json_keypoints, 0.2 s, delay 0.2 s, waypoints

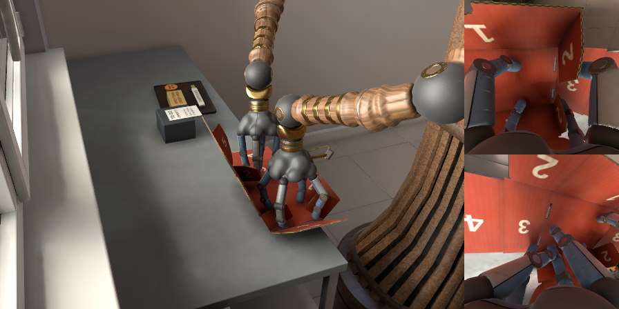R 612 -111 825, 8 31 -95, 52 80 30, 0, tips 0 28 160, 32 5 190, -1 33 189, -32 4 190. L 599 87 820, 0 18 -98, -69 71 13, 112, tips 0 66 179, 66 -1 179, 0 -66 179, -66 0 179. Base. Camera 1089 982 1675, -28 -78 -56, -94 33 0
{"right": {"points": [602.5, -148.5, 938.9, 606.6, -119.4, 822.1, 617.0, -103.5, 828.2], "thumb": [0.0, 27.9, 160.5], "index": [32.4, 4.9, 190.0], "middle": [-0.8, 33.5, 188.9], "ring": [-32.0, 4.0, 189.5]}, "left": {"points": [598.1, 65.3, 938.0, 553.1, 134.5, 828.7, 644.3, 40.2, 811.4], "thumb": [0.0, 65.9, 178.5], "index": [66.2, -0.6, 178.7], "middle": [0.0, -66.0, 178.7], "ring": [-66.0, -0.2, 179.2]}, "base": [0.0, 0.0, 0.000]}

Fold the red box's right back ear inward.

{"right": {"points": [619.0, -192.1, 938.1, 621.5, -156.1, 823.2, 623.2, -137.6, 830.8], "thumb": [0.0, 27.8, 159.5], "index": [32.3, 5.0, 190.0], "middle": [-0.8, 32.2, 188.0], "ring": [-31.4, 4.2, 189.5]}, "left": {"points": [596.7, 62.9, 927.9, 549.0, 138.7, 821.4, 645.8, 38.7, 800.0], "thumb": [0.0, 66.1, 178.6], "index": [72.2, -0.8, 180.6], "middle": [2.5, -75.0, 179.9], "ring": [-66.2, -0.4, 179.0]}, "base": [0.0, 0.0, -0.001]}
